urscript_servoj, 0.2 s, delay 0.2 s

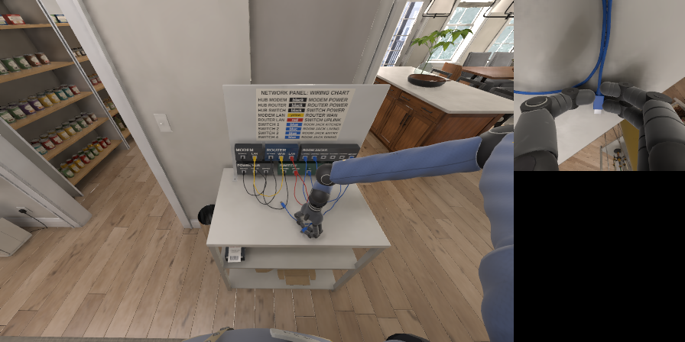R joints 89 46 -122 116 -59 -10 -63, 588 -252 3, -6 6 -100, -79 -62 1, 8, tips 0 -18 158, 15 10 159, -15 16 160. Torso joints 855. Base. Head 0 42. Camera 140 -7 817, 74 0 -67, 0 -100 0
servoj([1.5564, 0.8071, -2.1304, 2.0182, -1.0225, -0.1718, -1.0947])
rq_move(241)
set_thumb([0.000, -0.018, 0.158])
set_index([0.015, 0.010, 0.159])
set_middle([-0.015, 0.016, 0.160])
set_torso([0.855])
set_base([0.000, 0.000, 0.0000])
set_head([0.0002, 0.7343])

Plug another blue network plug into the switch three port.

servoj([1.5864, 0.8283, -2.1156, 2.0471, -1.0519, -0.1521, -1.0669])
rq_move(255)
set_thumb([0.000, -0.005, 0.151])
set_index([0.015, 0.000, 0.154])
set_middle([-0.015, 0.005, 0.154])
set_base([0.000, 0.000, 0.0001])
set_head([0.0021, 0.7326])
